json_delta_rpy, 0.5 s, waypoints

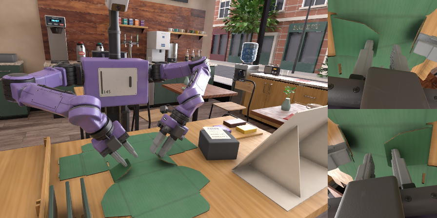R 598 -75 50, -3 56 -83, 4 -82 -56, 32. L 592 30 50, 2 -56 -83, 4 -83 56, 32. Base. Camera 1132 -216 401, -85 41 -31, 42 91 5

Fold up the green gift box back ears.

{"right": {"position": {"x": -0.5, "y": 4.4, "z": 12.4}, "rotation": {"roll": -7.2, "pitch": -0.5, "yaw": 0.0}}, "left": {"position": {"x": 0.2, "y": -4.3, "z": 12.4}, "rotation": {"roll": 7.3, "pitch": 0.1, "yaw": 0.1}, "grip": 0.33}}
